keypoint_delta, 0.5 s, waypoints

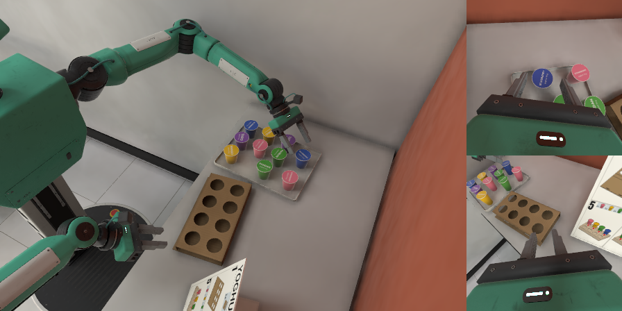R -195 827 417, 72 64 27, 35 0 -94, 32. L 220 889 791, 50 65 -58, -76 0 -66, 70. Base. Camera 982, 0 77 64, 100 1 0

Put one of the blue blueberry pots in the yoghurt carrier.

R500500500 L513533485514501511487501487 B500500500
